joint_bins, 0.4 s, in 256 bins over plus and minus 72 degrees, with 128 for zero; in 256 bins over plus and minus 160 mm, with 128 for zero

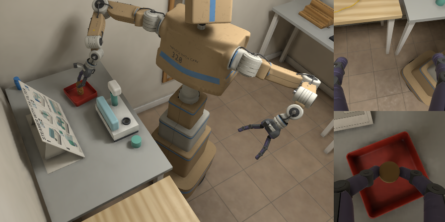R joints 99 81 -128 112 -46 -39 -119, 358 -554 99, 41 -34 -85, -63 -77 1, 23, tips 0 -20 145, 0 19 145. L joints 116 120 -93 126 -75 22 164, 270 450 270, 53 -42 -73, -54 -84 9, 126, tips 0 75 146, 0 -74 147. Torso joints 559. Base. Camera 1117 474 1320, -56 -31 -76, -56 83 7

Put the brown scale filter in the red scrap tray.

114 127 138 125 133 127 125 17 128 128 128 128 128 128 128 128 127 128 128 128 128 255 128 128 128 128 128 128 129 128 128 128
